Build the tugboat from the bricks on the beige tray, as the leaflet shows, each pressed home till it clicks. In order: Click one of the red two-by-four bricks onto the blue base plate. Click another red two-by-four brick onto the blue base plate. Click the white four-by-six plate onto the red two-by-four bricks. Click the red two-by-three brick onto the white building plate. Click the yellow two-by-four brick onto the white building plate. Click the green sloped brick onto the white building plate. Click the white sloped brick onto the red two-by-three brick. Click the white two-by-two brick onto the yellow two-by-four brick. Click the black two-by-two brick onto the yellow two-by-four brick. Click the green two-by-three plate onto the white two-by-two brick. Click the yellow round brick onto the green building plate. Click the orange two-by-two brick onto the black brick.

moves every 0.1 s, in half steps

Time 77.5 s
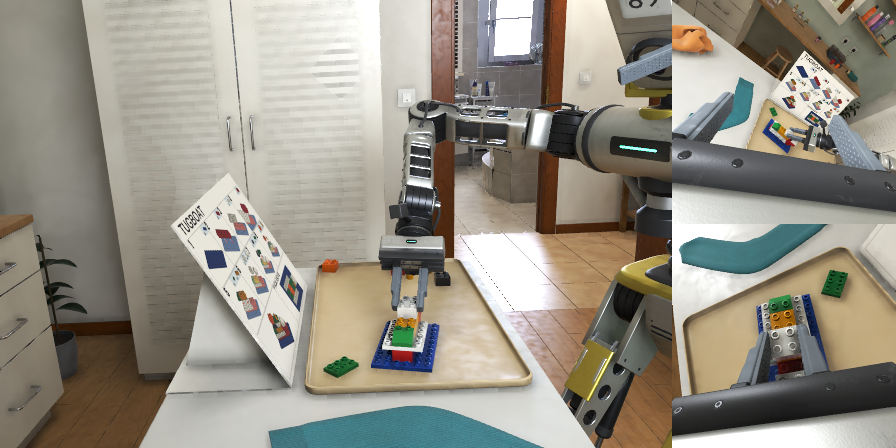C515 R524599473482566427403500524032e549532576 L585514414407536508491458590110e684536374

hold
hold
hold
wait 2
R502484503500500500507
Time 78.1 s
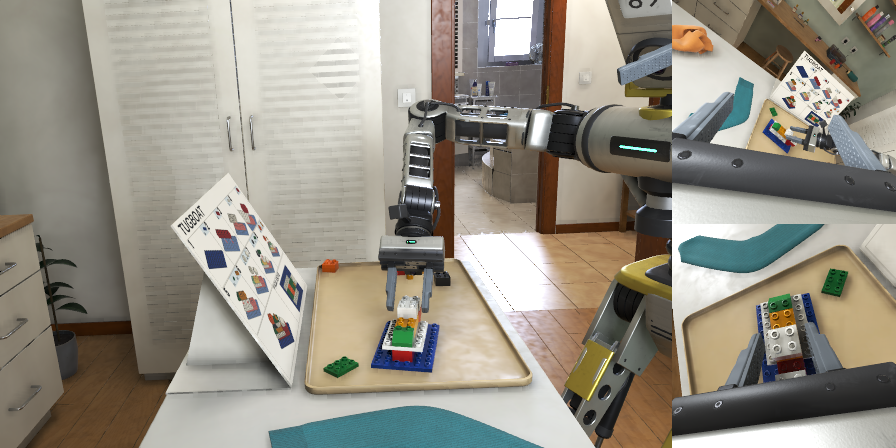C515 R524599473482566427403500524047e549532576 L585514414407536508491458590110e684536374

R506468511500498500500
R510462530498496501500
R518466549498496501500e530484555
R525482569498494501500
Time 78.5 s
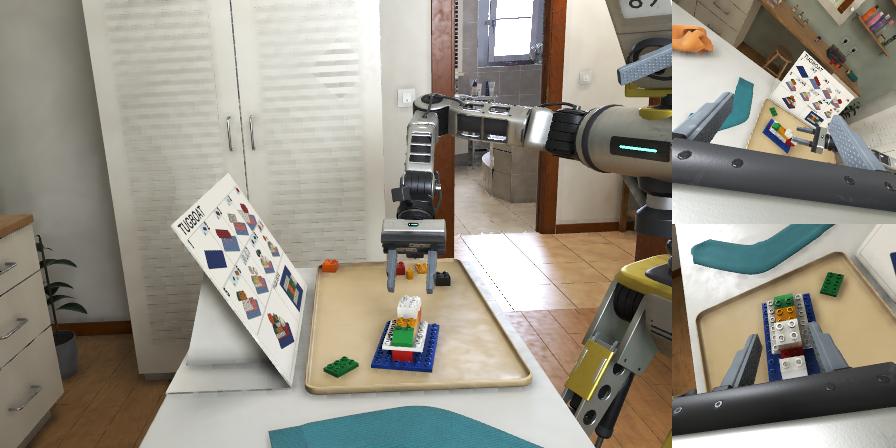C515 R527592479483566427402500522054e554529584 L585514414407536508491457590110e684536374

R532500581497492500500
R535512589497492500500
R535514589497492500500
R535514589499490498500
